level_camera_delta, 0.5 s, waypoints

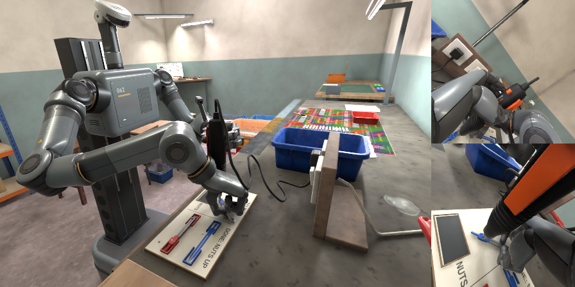R 17 358 434, -2 100 0, 99 2 12, 0, tips 17 34 108, 24 53 109, 6 45 63, -13 39 58. L -6 183 489, -30 -4 -95, -95 2 30, 37, tips 17 -22 124, 26 -75 125, 6 -75 124, -13 -38 60. Base. Camera 370, -2 37 93, 100 5 0

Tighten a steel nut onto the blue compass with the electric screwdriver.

R500500500500500500501t501508496i499492495m500500500r500501500 L499498501501500500486t505465488i498518495m500517495r500500499 B500500500
